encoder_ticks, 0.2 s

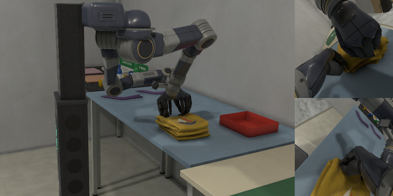R joints -19 94 -135 74 -48 20 147, 349 186 59, 2 -10 -99, -13 99 -11, 0, tips 13 41 123, 21 45 124, 2 48 125, -12 47 122, -27 49 109. L joints 64 33 -63 79 80 -84 -82, 459 208 59, 10 -23 -97, -20 95 -25, 0, tips 14 -52 120, 20 -56 125, 3 -45 123, -13 -47 122, -28 -49 109. Torso joints 626. Base. Camera -248 -1291 564, 32 92 -25, 95 -32 2
1829,3118,509,2888,1503,2271,3725,0,13,41,123,21,45,124,2,48,125,-12,47,122,-27,49,109,2781,2427,1331,2949,2953,1091,1113,0,14,-52,120,20,-56,125,3,-45,123,-13,-47,122,-28,-49,109,626,0,0,2048

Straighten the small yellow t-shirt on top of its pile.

1832,3128,510,2896,1506,2274,3728,5,15,30,124,21,62,125,3,65,126,-13,65,122,-29,67,110,2780,2429,1333,2955,2953,1088,1120,7,16,-31,123,21,-65,125,4,-65,126,-13,-66,122,-29,-68,110,626,0,0,2048
